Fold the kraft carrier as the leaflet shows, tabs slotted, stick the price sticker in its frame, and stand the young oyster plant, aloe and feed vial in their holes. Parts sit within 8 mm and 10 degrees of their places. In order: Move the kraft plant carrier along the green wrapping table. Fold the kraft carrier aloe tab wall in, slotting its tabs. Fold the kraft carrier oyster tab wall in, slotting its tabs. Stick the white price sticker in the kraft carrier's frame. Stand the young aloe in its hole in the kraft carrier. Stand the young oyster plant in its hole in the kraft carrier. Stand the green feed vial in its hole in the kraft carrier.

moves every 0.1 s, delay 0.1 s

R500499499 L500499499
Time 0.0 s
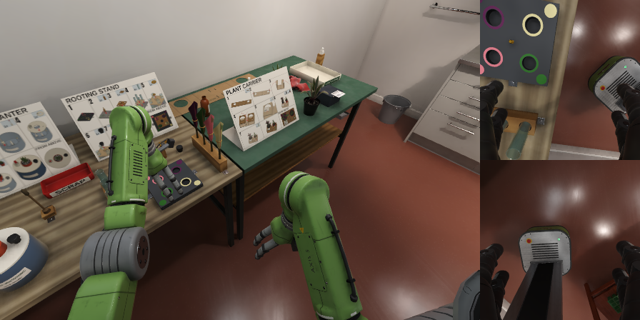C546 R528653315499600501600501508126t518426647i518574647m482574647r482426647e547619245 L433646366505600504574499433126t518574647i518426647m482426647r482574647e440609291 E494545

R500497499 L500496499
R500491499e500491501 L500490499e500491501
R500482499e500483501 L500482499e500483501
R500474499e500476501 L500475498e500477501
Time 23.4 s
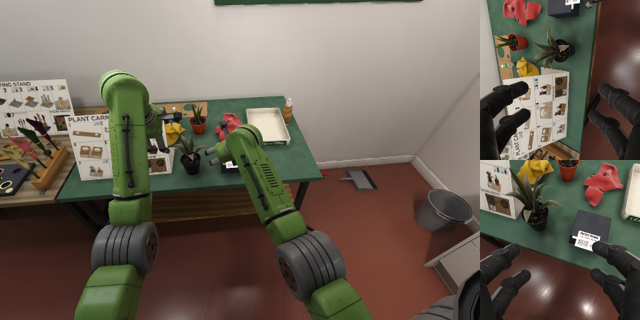C546 R482641395471574560590499544079t518449647i518544647m482544647r482456647e530607287 L436611385494585553509553416078t518551647i518457645m482457645r482543645e444609294 E494545

Rt500509500i500488500m500488500r500512500 Lt500491496
Rt500509500i500488500m500488500r500512500 Lt500499500i500509498m500509498r500491498
Rt500509500i500488500m500488500r500512500 Lt500502500i500500499m500500499r500500499
Rt500511500i500487500m500487500r500513500 L500499498t500495500i500505499m500505499r500495499 B501500500
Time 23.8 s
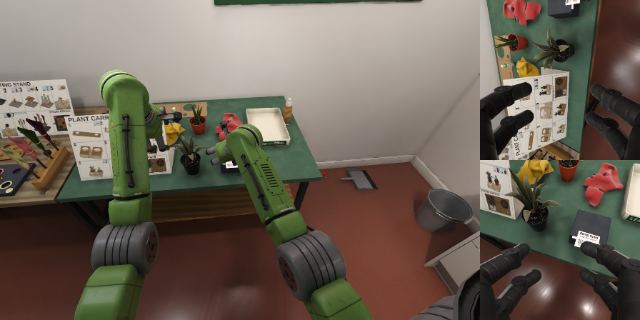C546 R482641395471574560590499544054t518460647i518530647m482530647r482470647e530607287 L436611385494585553509553416066t518544645i518462643m482462643r482538643e444609294 E494545

Rt500512500i500494500m500494500r500506500 Lt500482497i500517496m500517496r500483496 B504500500
Rt500513500i500494500m500494500r500506500 Lt500475494i500528492m500528492r500472492 B508500500
Rt500513500 Lt500503497i500493500m500493500r500507500 B513500500
Rt500506498i500489497m500489497r500511497 B517500500
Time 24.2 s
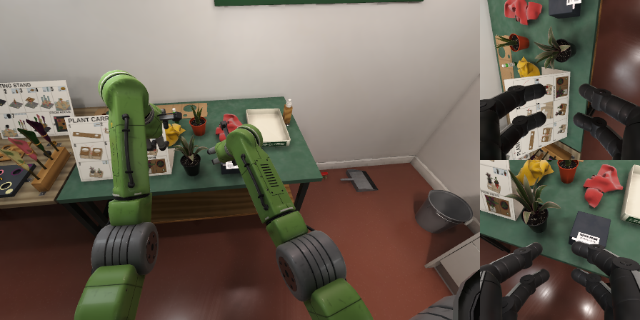C546 R482641396471574560590499544030t518475647i518521647m482521647r482479647e530607287 L436611386494584553509553416028t518525642i518480638m482480638r482520638e444609295 E494545

Rt500501500i500498500m500498500r500502500 B521499500
Rt500502500 Li500491501m500491501 B524499500
Rm500503501r500497501 B527499500
Rt500503500i500502500r500498500 B531500500
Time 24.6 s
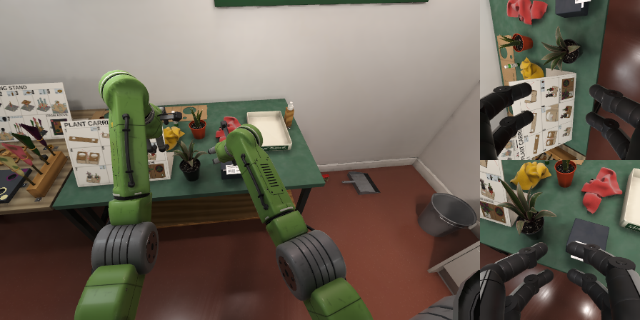C546 R483641396471574560590499544021t518480647i518517647m482517647r482483647e530607286 L436611386494585553509553416064t518540642i518460642m482460642r482540642e444609293 E494545

Rm500501500 B535500500
B538500500
B541499500
B544499500
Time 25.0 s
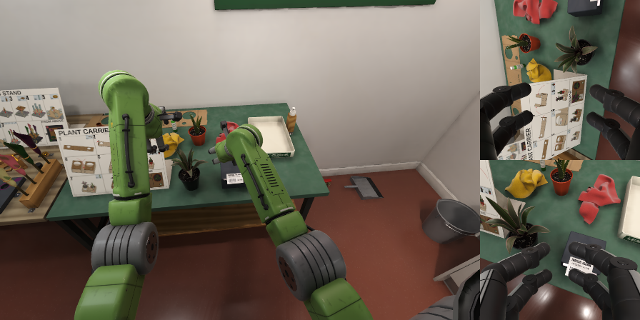C546 R482641396471574560590499544021t518482647i518518647m482518647r482482647e530607286 L436611386494585553509553416065t518540642i518460642m482460642r482541641e444609293 E494545

B547499501
B549499501
B551499500
B553500500
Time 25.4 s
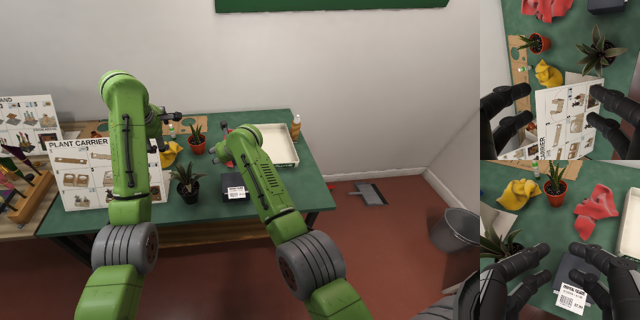C546 R482641396471574560590499544021t518482647i518518647m482518647r482482647e530607284 L436611386494585553509553416065t518540642i518460642m482460642r482541641e444609292 E494545

B555500500
B556499500
B557499500
B558499500
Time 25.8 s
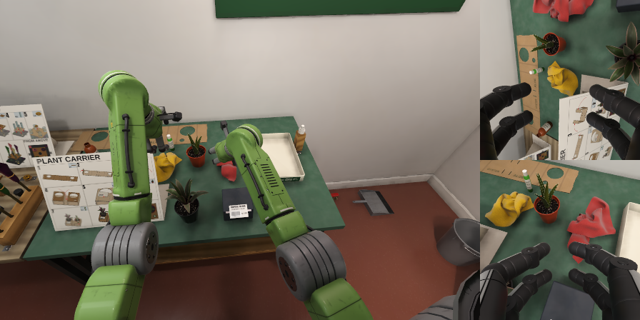C546 R483641396471574560590499544021t518482647i518518647m482518647r482482647e530607284 L436611385494585553509553416065t518540642i518460642m482460642r482541641e444609292 E494545

B559499500
B559499500
B559499500
B559499500
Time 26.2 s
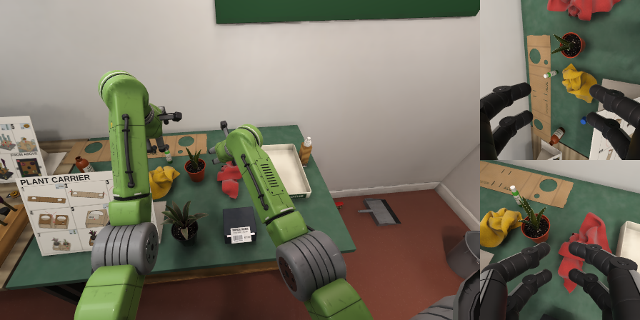C546 R482641395471574560590499544021t518482647i518518647m482518647r482482647e530607284 L436611385494585553509553416065t518540642i518460642m482460642r482541641e444609291 E494545

B559499500
B558499501
B556499501
B555499500
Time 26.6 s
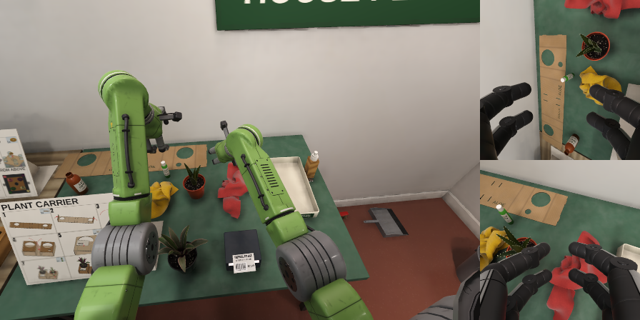C546 R483641395471574560590499544021t518482647i518518647m482518647r482482647e530607283 L436611385494585553509553416065t518540642i518460642m482460642r482541641e444609291 E494545

B553499500
B551499500
B549499500
B547500500
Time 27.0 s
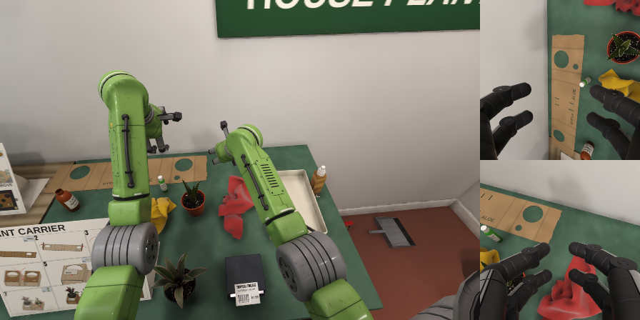C546 R483641395471574560590499544021t518482647i518518647m482518647r482482647e530607284 L436611385494585553509553416065t518540642i518460642m482460642r482541641e444609291 E494545

B545500500
B542500500
B538499500
B535499500
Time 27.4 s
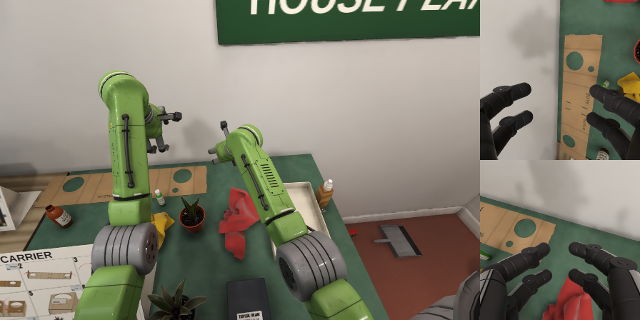C546 R483641395471574560590499544021t518482647i518518647m482518647r482482647e530607284 L436611385494585553509553416065t518540642i518460642m482460642r482541641e444609292 E494545

B532499500
B528500500
B524500500
B521500500
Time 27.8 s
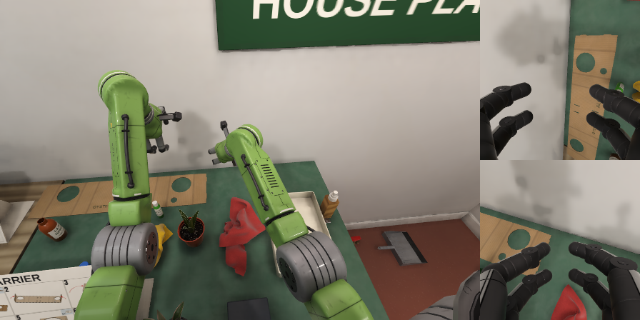C546 R482641395471574560590500544021t518482647i518518647m482518647r482482647e530607284 L436611385494585553509553416065t518540642i518460642m482460642r482541641e444609292 E494545

B517500500
B513500500
B509499500
B505499500
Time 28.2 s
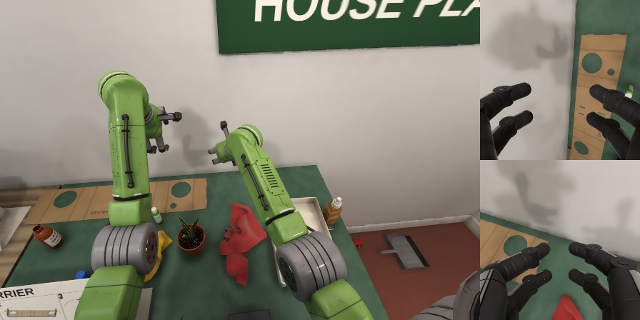C546 R483641395471574560590499544021t518482647i518518647m482518647r482482647e530607285 L436611385494585553509553416065t518540642i518460642m482460642r482541641e444609293 E494545

hold
hold
hold
hold
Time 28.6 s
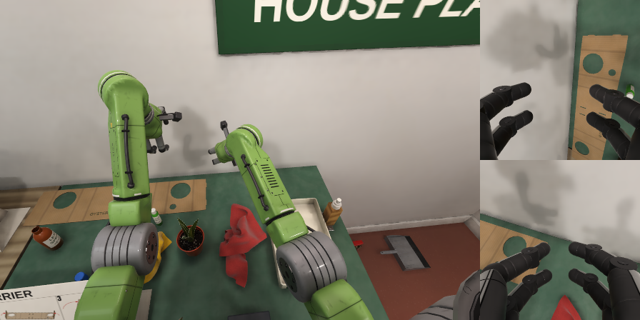C546 R482641395471574560590499544021t518482647i518518647m482518647r482482647e530607286 L436611385494585553509553416065t518540642i518460642m482460642r482541641e444609294 E494545

hold
R500500500
hold
hold
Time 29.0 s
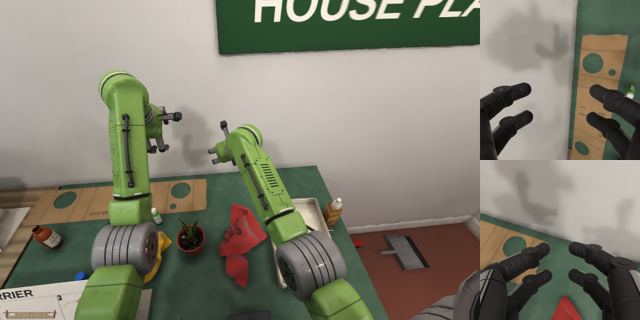C546 R482641395471574560590499544021t518482647i518518647m482518647r482482647e530607287 L436611385494585553509553416065t518540642i518460642m482460642r482541641e444609294 E494545

hold
R494509498
R486521499
R477534500
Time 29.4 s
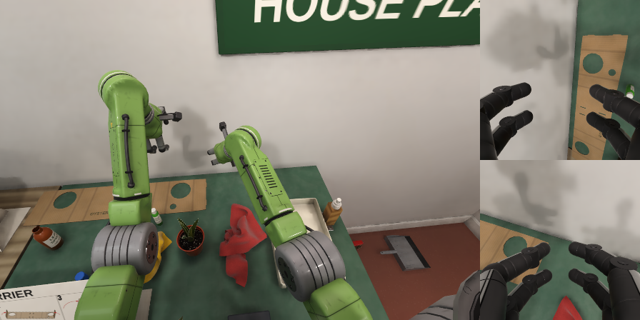C546 R481644395471574560590499544021t518482647i518518647m482518647r482482647e529607287 L436611385494585553509553416065t518540642i518460642m482460642r482541641e444609294 E494545

R472540501501500501500
R470545501501499501500
R470545500
R470545500
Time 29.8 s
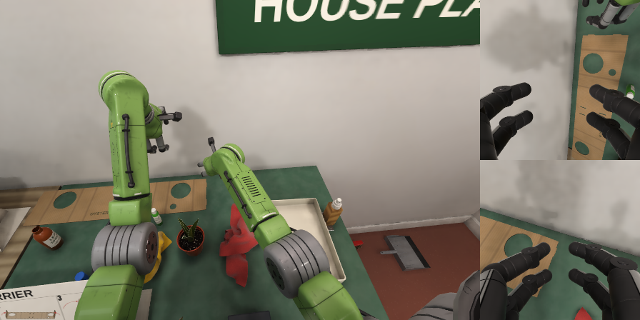C546 R469661396470574560589500545021t518482647i518518647m482518647r482482647e525612289 L436611385494585553509553416065t518540642i518460642m482460642r482541641e444609294 E494545

R470545499
R474542499
R478539498501499501500
R483536498
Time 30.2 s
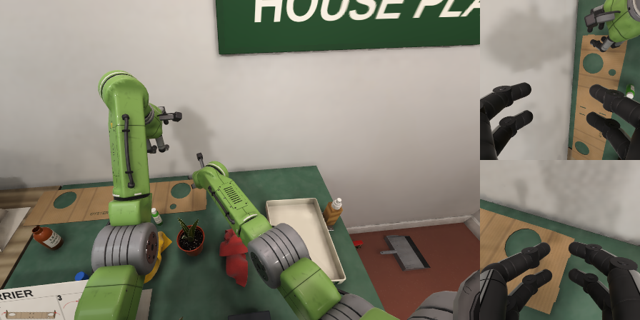C546 R458679397470574560589500545021t518482647i518518647m482518647r482482647e517615294 L436611385494585553509553416065t518540642i518460642m482460642r482541641e444609294 E494545

R488534498501500501500
R491530497
R493528497
R496523498
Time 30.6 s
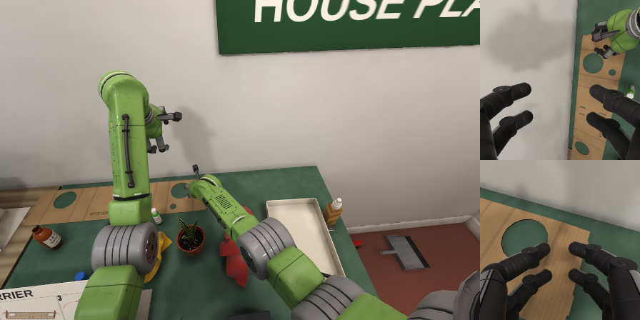C546 R452693396469573560589500545021t518482647i518518647m482518647r482482647e512616298 L436611385494585553509553416065t518540642i518460642m482460642r482541641e444609294 E494545

R499517498
R501509498
hold
hold
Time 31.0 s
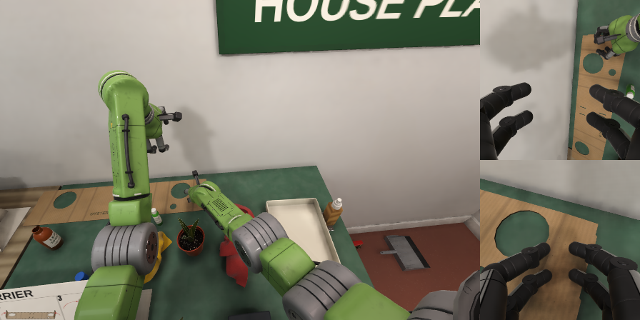C546 R451699396469573561589500545021t518482647i518518647m482518647r482482647e509617301 L436611385494585553509553416065t518540642i518460642m482460642r482541641e444609294 E494545

hold
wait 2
R502498498e503511496 Le500498502
hold
hold
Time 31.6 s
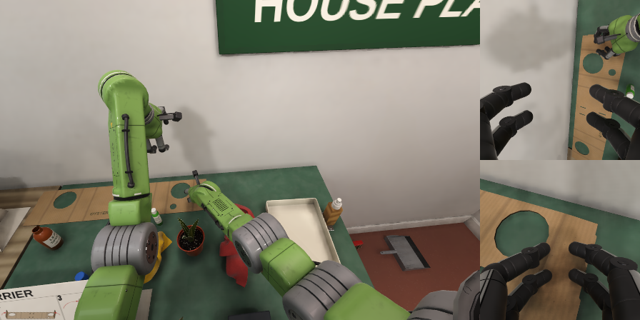C546 R451699396469573561589500545021t518482647i518518647m482518647r482482647e510618301 L436611385494585553509553416065t518540642i518460642m482460642r482541641e444609294 E494545

hold
hold
hold
R501501499
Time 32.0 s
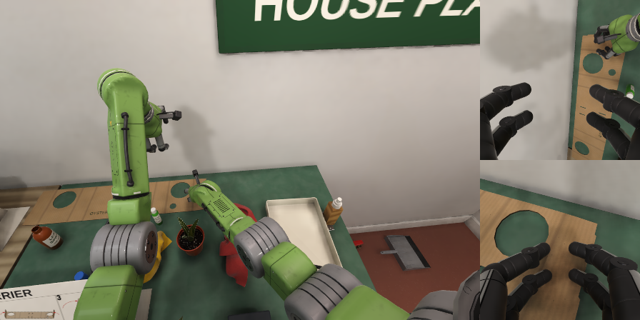C546 R452698396469573561589500545021t518482647i518518647m482518647r482482647e510619300 L436610385494585553509553416065t518540642i518460642m482460642r482541641e444608294 E494545

R501503499
R502504499
R502503498
R502505497
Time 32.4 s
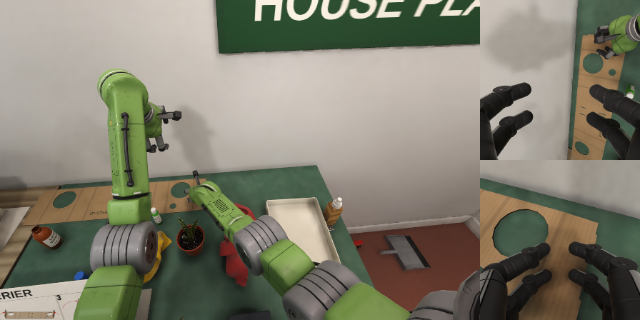C546 R451700396469573561589500545021t518482647i518518647m482518646r482482646e510618301 L436610385494585553509553416065t518540642i518460642m482460642r482541641e444608294 E494545

R503505498
R511505501
R521505504
R528505507500501499500
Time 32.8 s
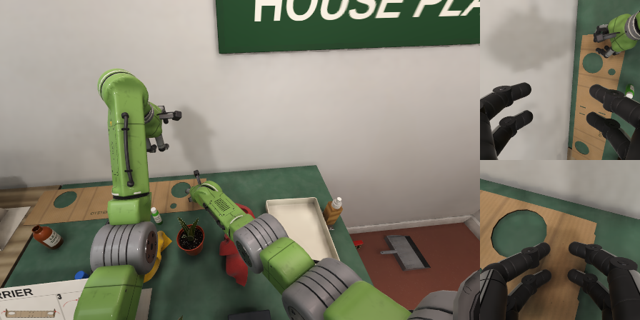C546 R453700398469573561589500545021t518482647i518518647m482517646r482481646e510618302 L436610386494585553509553416065t518540642i518460642m482460642r482541641e444608295 E494545

R530505507m500502501
R530506507r500502501
R530506506m500503501
R530506506499501499500
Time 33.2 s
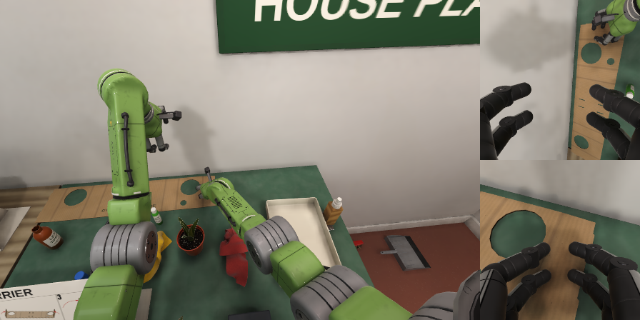C546 R463700402469572562590500545021t518482647i518518647m482517646r482481646e516620302 L436610386494585553509553416065t518540642i518460642m482460642r482541641e444608294 E494545

R531506507
R531506507500501499500
R532506506500501499500r500503500
R534506505
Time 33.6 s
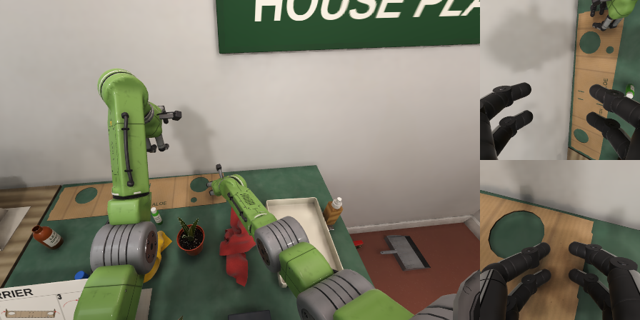C546 R475700406470572562590501543021t518482647i518518647m482518647r482481647e521621303 L436610386494585553509553416065t518540642i518460642m482460642r482541641e444608295 E494545

R537506504500501499500
R538506503500501499500r500504499
R539506502
R540506502499501499500
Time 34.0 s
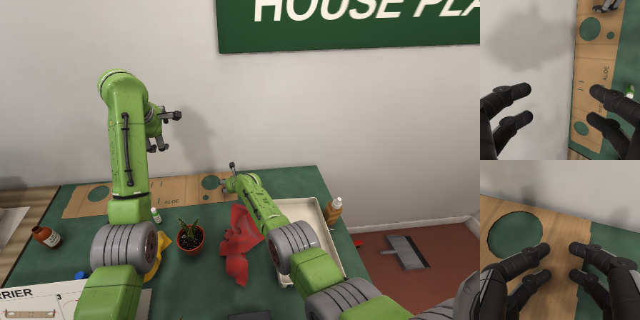C546 R488700409471572563591501542021t518482647i518518647m482518647r482482647e528623302 L436610386494585553509553416065t518540642i518460642m482460642r482541641e444608294 E494545

R540506501
R539505501499501499500
R539506501
R539506501500501499500
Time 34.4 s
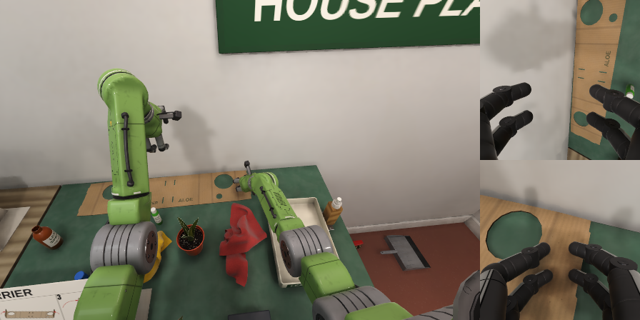C546 R504700411472573563591500541021t518482647i518518647m482518646r482483646e535625301 L436610386494585553509553416065t518540642i518460642m482460642r482541641e444608294 E494545

R539506500r500501500
R539506500499501499500
R539506501499501499500r500500501
R539506501499501500500
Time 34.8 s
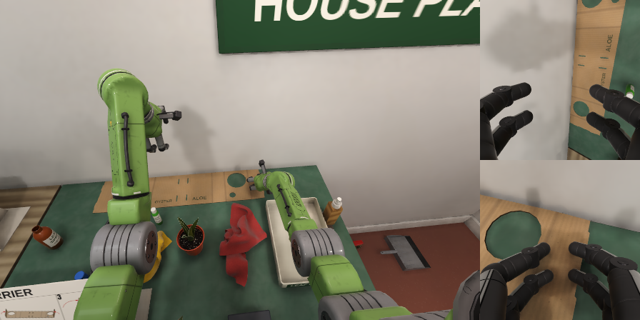C546 R519700412473573563592500540021t518482647i518518647m482517646r482484646e541626301 L436610386494585553509553416065t518540642i518460642m482460642r482541641e444608295 E494545

R539506501499501500500r500499500
R539506501499501499500m500502501r500499500
R538506500
R538506500500501499500
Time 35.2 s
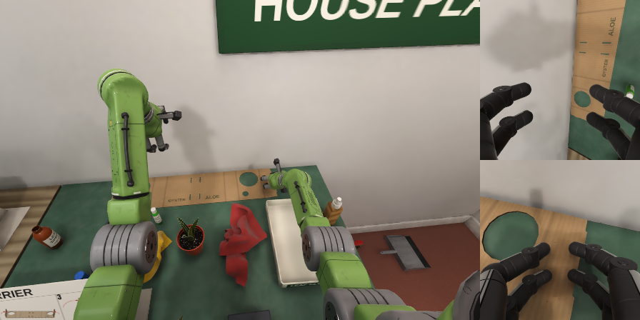C546 R534700414474573563592500538021t518482647i518518647m482517646r482482646e547626302 L436610386494585553509553416065t518540642i518460642m482460642r482541641e444608295 E494545

R539506500m500504501
R539506501499501499500
R538506501m500505502
R535506500499501500500
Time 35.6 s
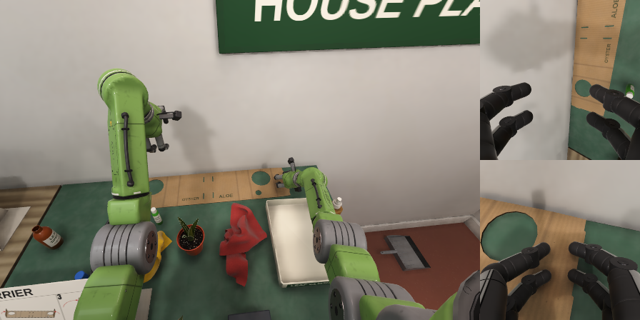C546 R549700416475573564593500537021t518482647i518518647m482517646r482481646e554625305 L436610386494585553509553416065t518540642i518460642m482460642r482541641e444608295 E494545

R530506499r500502501
R519506498
Rm500506502
Rr500503500
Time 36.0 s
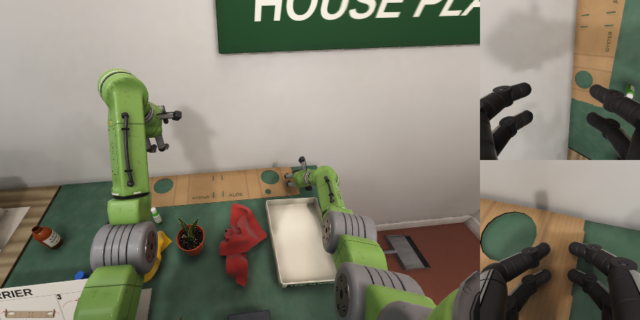C546 R559700417474573564593501537021t518482647i518518647m482517647r482480647e560622308 L436610386494585553509553416065t518540642i518460642m482460642r482541641e444608295 E494545

hold
R500505496t500498500i500503500m500508501r500501499e499497501 L501502500
R501495496500500499500t500495500i500505500m500511500r500498499 L504511501
R500483496m500512500 L507523501499500500500
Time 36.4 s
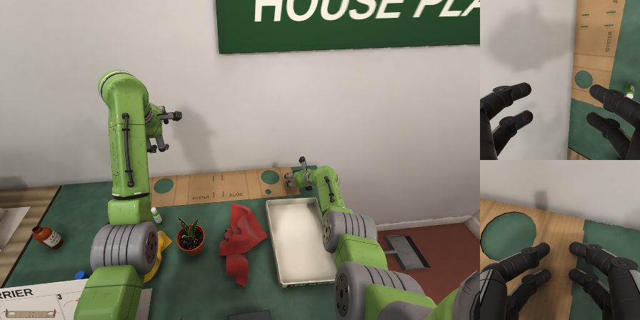C546 R559700417475573564593500536023t518481647i518519647m482519647r482481647e560622308 L436611386494585553509553416065t518540642i518460642m482460642r482541641e444609294 E494545

R495469495502497497500m500506500r500496500 L510535500
R487464492503493493500m500498500 L511542499499500500500
R476472486505488488500m500495500 L511546499
R467482483507483484500 L511547500499500500500
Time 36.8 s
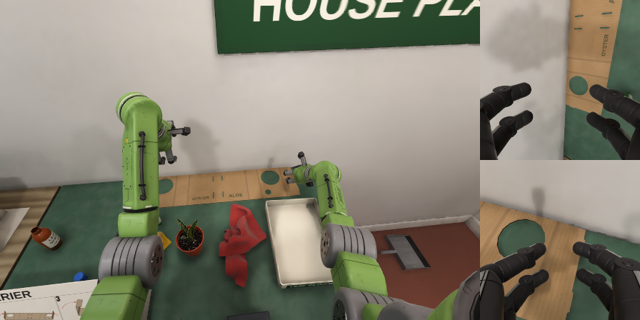C546 R556689414476573564591493542030t518477647i518523647m482527647r482478646e557624300 L440627386494586551509552415065t518540642i518460642m482460642r482541641e445616290 E494545

R464491481508480482500 L511548501
R464493482508480481500 L512549502499500500500
R464494482508480481500 L512549502
R464494481508480481500 L513548501499500499500
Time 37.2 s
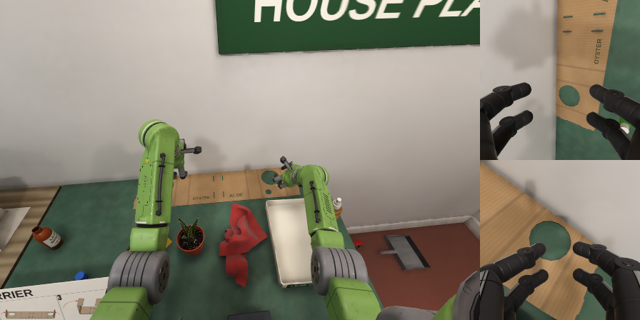C546 R542685407477572566571466562030t518477647i518523647m482524647r482477646e550629290 L445647387494587550509550414065t518540642i518460642m482460642r482541641e448624286 E494545

R465493481508480482500 L513547500
R465493481508480482500 L512547500
R465493481508480482500 L512548501499501500500
R465494481508481482500 L512548501
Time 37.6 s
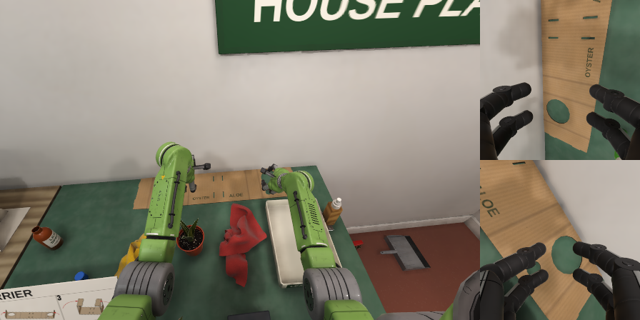C546 R527682400477570568539443572030t518477647i518523647m482523647r482477646e545633281 L450667388494587548510549413065t518540642i518460642m482460642r482541641e450630283 E494545

R465493482508481482500 L512547502
R465493482508481482500 L512546501500500500500
R469494483507482483500 L511538501499500500500
R474495486506485486500 L508528500
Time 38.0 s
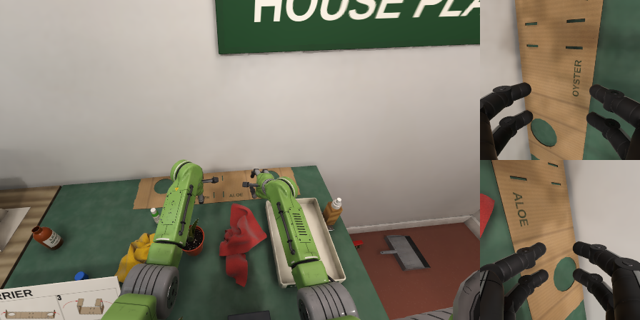C546 R513680392477568569503429571030t518477647i518523647m482523647r482477646e542635273 L455686389494588547509547412065t518540642i518460642m482460642r482541641e452633282 E494545

R485496491503491492500 L505515500
R494498496 L502505499
hold
R500500499
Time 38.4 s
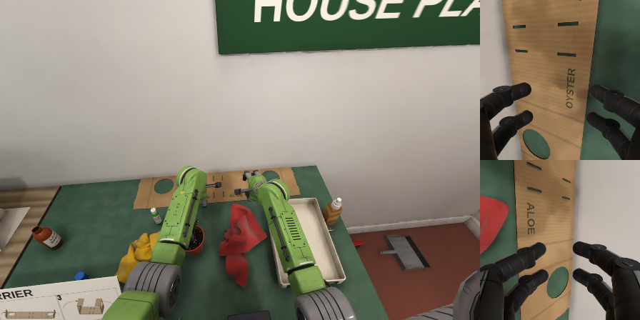C546 R508679390477568569488427568030t518477647i518523647m482523647r482477646e540636271 L457692389494588546509547412065t518540642i518460642m482460642r482541641e453633283 E494545

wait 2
R499499499
hold
R499500499
hold
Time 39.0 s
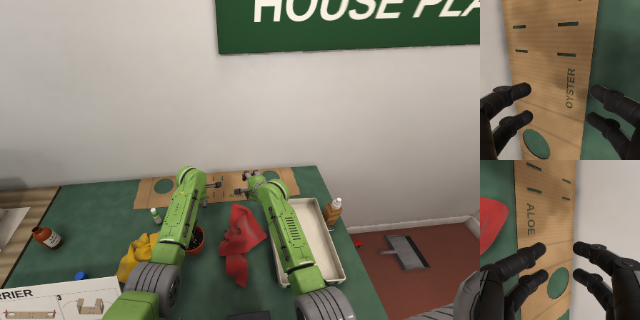C546 R508679390476568569488427568030t518477647i518523647m482523647r482477646e540636271 L457692389495588546509547412065t518540642i518460642m482460642r482541641e452634283 E494545

hold
hold
L500505499
L501511500
L502515501501500499500
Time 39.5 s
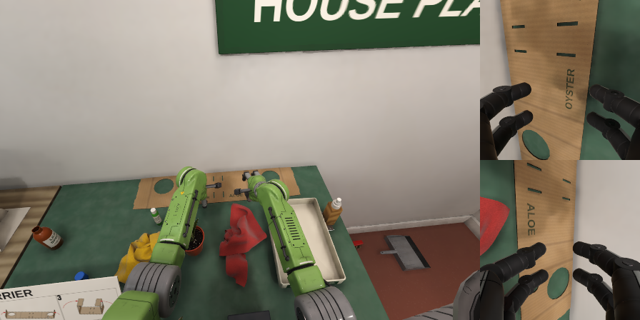C546 R508679390476568569488427568030t518477647i518523647m482523647r482477646e540636271 L457694389495588546509547412065t518540642i518460642m482460642r482541641e452634283 E494545

L502513501
hold
L500502498
hold
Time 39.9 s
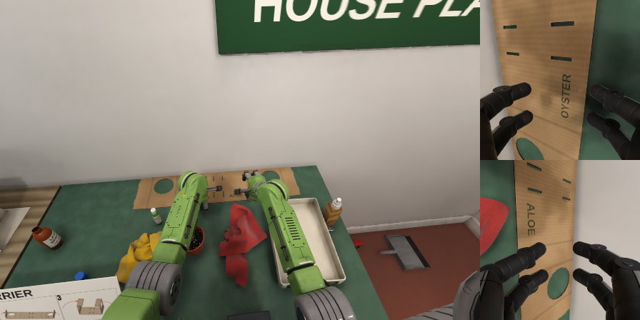C546 R508679390476568569488427568030t518477647i518523647m482523647r482477646e540636271 L457698390495588547509547412065t518540642i518460642m482460642r482541641e453634284 E494545

hold
hold
L500500500
L500501500499500500500
L500502499
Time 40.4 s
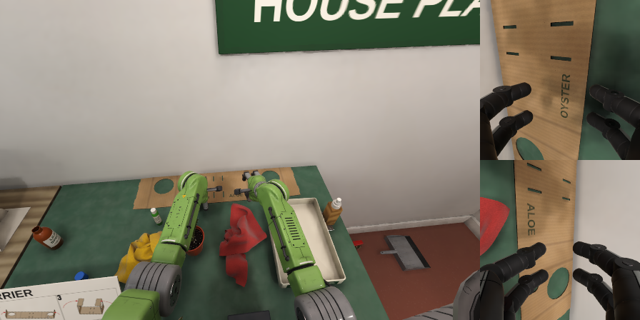C546 R508679390476568569488427568030t518477647i518523647m482523647r482477646e540636271 L457698390495588547509547412065t518540642i518460642m482460642r482541641e453634284 E494545

L500501499
L500501499
L500501499
hold
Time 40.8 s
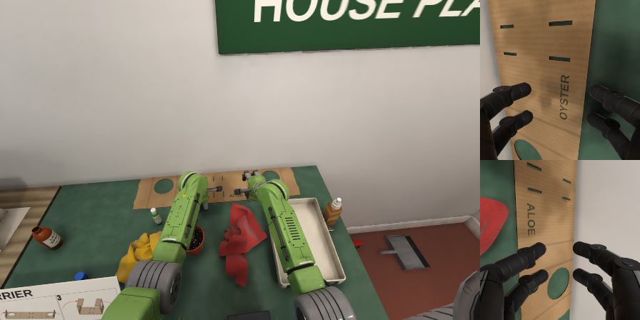C546 R508679390476568569488427568030t518477647i518523647m482523647r482477646e540636271 L457699390495589546509546412065t518540642i518460642m482460642r482541641e453634285 E494545

L500501499
hold
L500501499
L500501499
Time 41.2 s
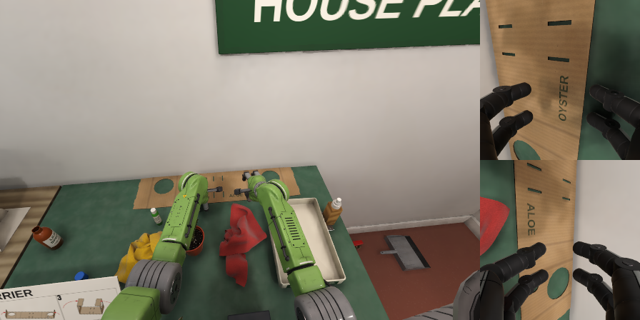C546 R508679390476568569488427568030t518477647i518523647m482523647r482477646e540636271 L457700390495589546509546412065t518540642i518460642m482460642r482541641e453634285 E494545

hold
L500501499
hold
L500501498
